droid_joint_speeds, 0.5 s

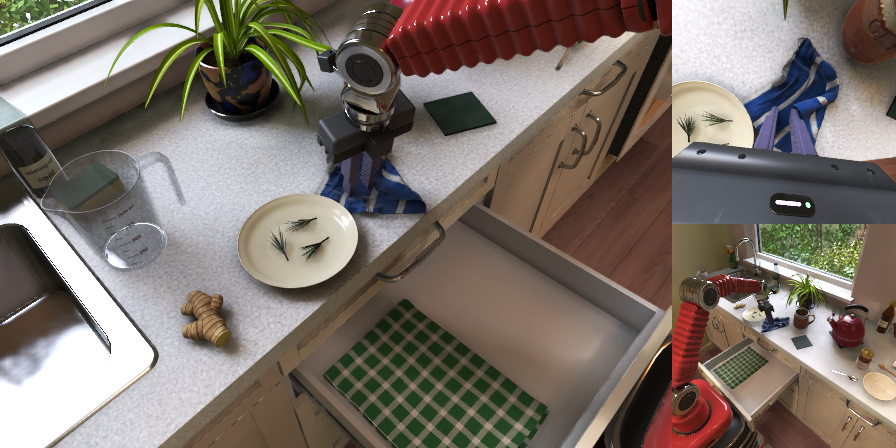R joints -14 33 83 -9 53 35, 688 130 310, 21 -7 -97, -30 -96 1, 22. Camera 292 552 882, 48 -44 -76, -73 -68 -7

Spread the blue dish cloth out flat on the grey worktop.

[0.04, -0.03, 0.04, 0.00, -0.01, -0.04, 0.54]
